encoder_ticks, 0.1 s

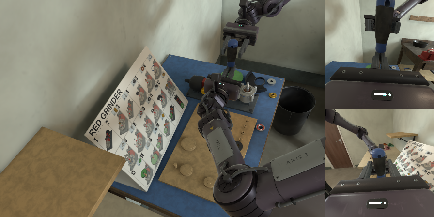R joints 80 70 -118 100 14 59 -114, 452 -141 288, 0 100 -5, 100 0 0, 46. L joints 52 29 -92 85 2 34 -129, 451 -144 213, 0 -100 0, -100 0 0, 5. Torso joints 849. Base. Camera 269 607 898, 36 -55 -75, -90 -43 -12
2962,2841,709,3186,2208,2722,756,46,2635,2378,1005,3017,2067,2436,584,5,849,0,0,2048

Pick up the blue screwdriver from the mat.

3041,2853,669,3217,2112,2686,712,46,2635,2380,1005,3018,2067,2437,583,0,849,0,0,2048
